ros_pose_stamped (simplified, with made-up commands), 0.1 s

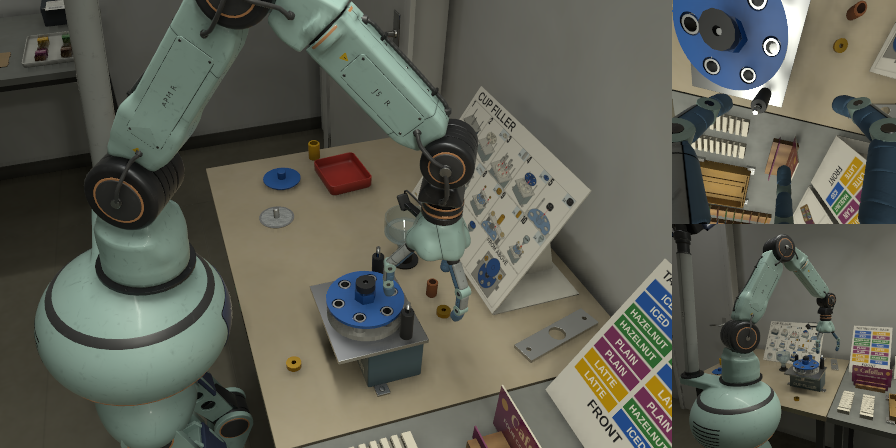R 401 -222 1004, -2 1 -100, 96 -28 -2, 111, tips 0 -66 147, 54 31 146, -54 31 146. Base. Camera 51 -893 1727, 22 75 -62, 96 -29 -2
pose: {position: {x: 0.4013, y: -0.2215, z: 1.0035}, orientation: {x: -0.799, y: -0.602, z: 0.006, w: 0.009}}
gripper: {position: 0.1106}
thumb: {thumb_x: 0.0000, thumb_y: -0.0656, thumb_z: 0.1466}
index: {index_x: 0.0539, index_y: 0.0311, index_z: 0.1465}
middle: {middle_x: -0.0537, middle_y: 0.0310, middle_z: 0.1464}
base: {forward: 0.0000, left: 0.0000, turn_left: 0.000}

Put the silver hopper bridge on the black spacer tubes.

pose: {position: {x: 0.4232, y: -0.2232, z: 1.0005}, orientation: {x: -0.846, y: -0.533, z: 0.005, w: 0.014}}
gripper: {position: 0.0919}
thumb: {thumb_x: 0.0000, thumb_y: -0.0586, thumb_z: 0.1466}
index: {index_x: 0.0429, index_y: 0.0251, index_z: 0.1465}
middle: {middle_x: -0.0427, middle_y: 0.0250, middle_z: 0.1464}
base: {forward: 0.0001, left: 0.0000, turn_left: 0.000}
